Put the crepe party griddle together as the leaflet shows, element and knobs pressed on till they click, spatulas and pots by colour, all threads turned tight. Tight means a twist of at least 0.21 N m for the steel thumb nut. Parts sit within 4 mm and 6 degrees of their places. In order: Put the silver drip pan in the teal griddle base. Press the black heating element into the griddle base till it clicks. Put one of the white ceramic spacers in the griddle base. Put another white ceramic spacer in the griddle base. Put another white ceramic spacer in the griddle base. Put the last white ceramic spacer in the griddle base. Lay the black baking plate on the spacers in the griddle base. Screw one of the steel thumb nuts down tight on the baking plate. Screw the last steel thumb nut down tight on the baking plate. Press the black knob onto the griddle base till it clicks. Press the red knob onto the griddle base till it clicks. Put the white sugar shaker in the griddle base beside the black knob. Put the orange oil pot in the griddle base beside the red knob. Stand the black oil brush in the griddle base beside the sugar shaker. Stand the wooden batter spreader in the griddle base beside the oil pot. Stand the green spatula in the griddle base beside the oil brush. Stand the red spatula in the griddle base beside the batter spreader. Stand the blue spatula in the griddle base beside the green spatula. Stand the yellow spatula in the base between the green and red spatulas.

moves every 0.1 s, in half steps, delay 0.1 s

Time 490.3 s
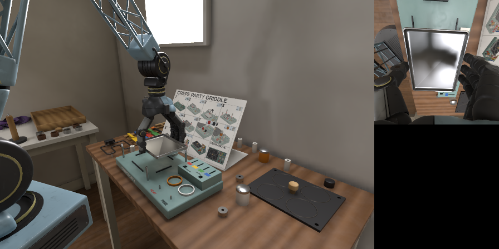C520 R466587443502600499580499561125t500421675i530570677m500570678r470570678e427433375

R463550545
R481546522
R494532506e518514520
R498520502
R500508500
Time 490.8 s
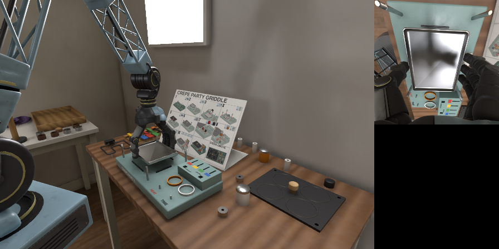C520 R461597449501600499580499561125t500421675i530570677m500570678r470570678e430437385

R500502500
Rt500514503m500493501r500493501
hold
R500500498
R494506496502500498500
R488514494506500496500
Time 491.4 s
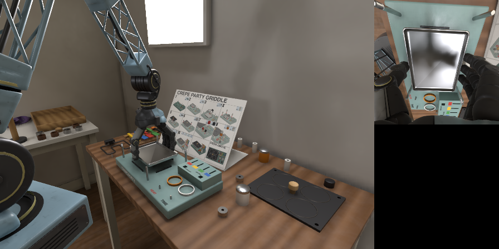C520 R461598449501600500579499561125t500421676i530570677m500570678r470570678e430438385

R488518492506500496500
R490518492504500498500
R494514498
R498512500502500500500
R500508500
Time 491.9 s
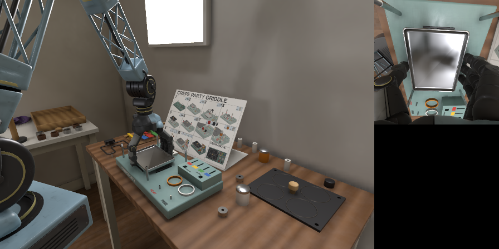C520 R458603448504600504579495561125t500421676i530570677m500570678r470570678e429438386

hold
R500502500
hold
hold
R500498500500500500500
hold
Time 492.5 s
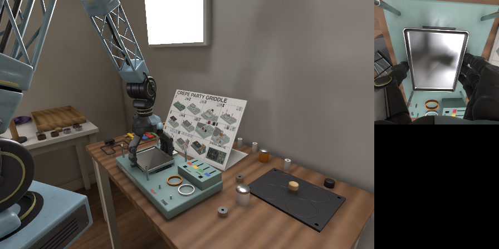C520 R458603448503600504579495561125t500421676i530570677m500570678r470570678e430438387

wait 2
R500500500t500512502i500494501m500494501r500494501
Rt500505501i500497500m500498500r500498500
Rt500499500i500501500m500501500r500501500
hold
Rt500499500i500501500m500501500r500501500
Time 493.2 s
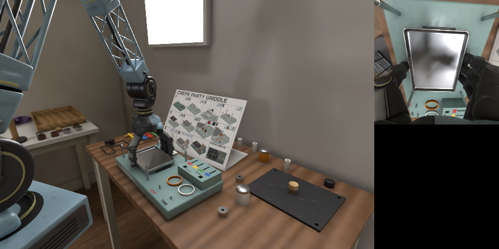C520 R458603448503600503579496561128t500420675i530571677m500571678r470571678e430438387

Rt500499500i500501500m500501500r500501500
Rt500498500i500503500m500503500r500503500
Rt500497500i500507500m500506500r500506500
Rt500500501
Rt500502500i500504500
